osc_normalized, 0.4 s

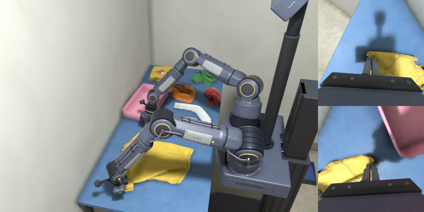R 608 -164 24, 15 26 -95, -48 -83 -30, 3. L 608 281 23, 15 -25 -96, 48 -83 29, 3. Base. Camera 163 1032 1159, 23 -76 -60, -96 -27 -3

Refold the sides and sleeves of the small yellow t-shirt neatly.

[0.001, -0.003, 0.007, 0.000, 0.000, 0.000, 0.49, -0.002, 0.002, 0.004, 0.000, 0.000, 0.000, 0.50, 0.000, 0.000, 0.000]
